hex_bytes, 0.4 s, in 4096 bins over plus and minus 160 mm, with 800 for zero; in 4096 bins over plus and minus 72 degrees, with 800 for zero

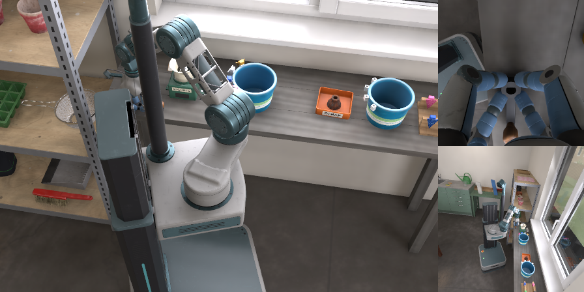R -299 1477 1348, 0 100 0, 82 0 58, 22, tips 0 -20 156, 20 0 157, 0 21 157, -21 0 157. Base. Camera 1494, -1 79 62, 100 1 0

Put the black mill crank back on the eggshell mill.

806809724800800800F6F80086D7BB76780077A80076077089980077A800800800
